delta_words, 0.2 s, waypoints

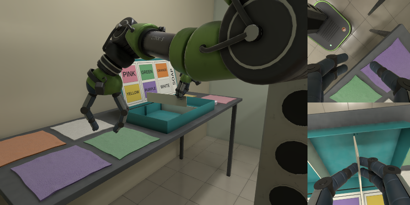R 149 236 1131, -28 95 16, -61 -5 -79, 0, tips 0 -7 144, 12 6 146, -12 7 146. L -128 188 527, -2 100 1, -100 -2 1, 40, tips 0 29 146, 12 -28 146, -12 -28 146. Base. Camera 399, 0 23 97, 100 0 0

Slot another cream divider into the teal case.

R left 6 down 22 away 6 tipnear 2 tipleft 3t500524486i500478487m500474484 L right 1 tipaway 0 open 1t500500500i500500500m500500500 B500501500
